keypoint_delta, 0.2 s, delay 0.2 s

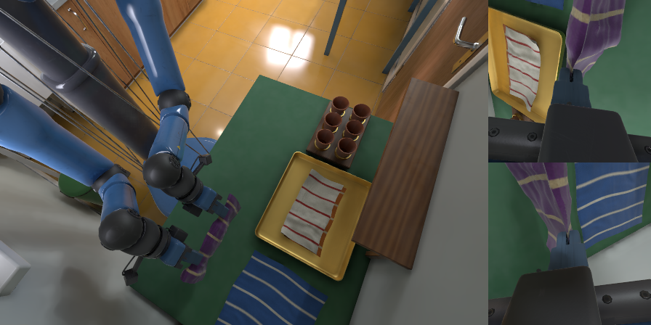R -175 630 -6, 43 87 -23, 76 -49 -42, 2. L -111 630 114, 43 87 -23, -77 49 42, 2. Base. Camera 796, -7 92 38, 100 8 0

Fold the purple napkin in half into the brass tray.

R539501551513495495519487493 L539501552513495493518486490 B500500500
